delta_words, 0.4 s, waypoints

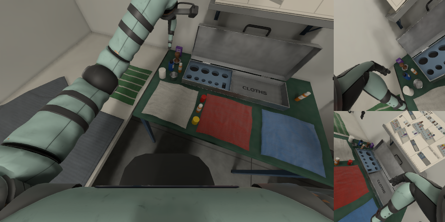R 456 218 165, 0 100 0, 0 0 100, 81, tips 13 -10 103, 18 89 104, 3 90 105. L 15 259 466, -1 100 0, -10 0 -100, 77, tips 13 5 104, 18 -82 106, 4 -87 105. Base. Head 0 54. Camera 541, 0 88 47, 100 0 0

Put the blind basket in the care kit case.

R right 0 tipaway 0 L right 13 down 74 away 27 cw 6 close 12t500494500i500501500m500504500 E500499
